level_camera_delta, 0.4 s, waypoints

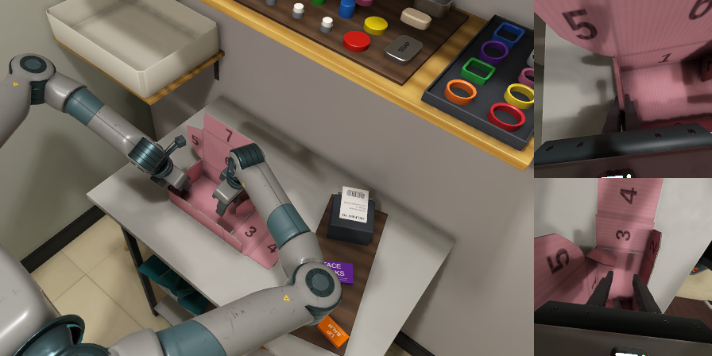R -53 1057 732, -20 96 18, -62 2 -79, 46. L -188 1117 842, 25 91 34, 79 1 -62, 8. Base. Camera 1142, 4 78 62, 100 -6 0

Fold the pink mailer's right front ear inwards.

R493476403496500498544 L499503500502501503492 B500500500
